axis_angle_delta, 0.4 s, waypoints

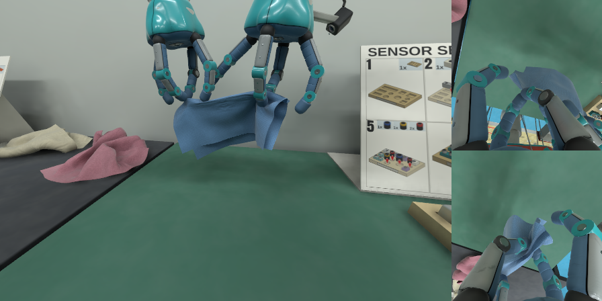R 435 -58 953, 3 10 -99, -85 52 2, 0, tips 0 -1 120, 50 0 123, 0 11 121, -98 0 107. L 475 66 954, -2 -11 -99, 88 -48 3, 0, tips 0 -2 121, 40 0 123, 0 -9 118, -35 0 123. Base. Head 0 22. Camera 171 0 979, 93 0 -38, 0 -100 0

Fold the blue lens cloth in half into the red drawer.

right position: -0.3 0.0 0.8; rotation: -0.37 0.10 -0.92 1.1; thumb: 0.0 0.7 -0.5; index: 0.0 0.0 0.0; middle: 0.0 -1.1 -0.5; ring: 0.0 0.0 -0.1
left position: -0.1 -0.1 0.9; rotation: 0.96 -0.08 -0.28 1.2; thumb: 0.0 -1.8 -1.5; index: 0.0 0.0 0.0; middle: 0.0 2.1 -1.5; ring: 0.0 0.0 0.0
base: 0.0 0.0 0.0
head: 0.0 0.2
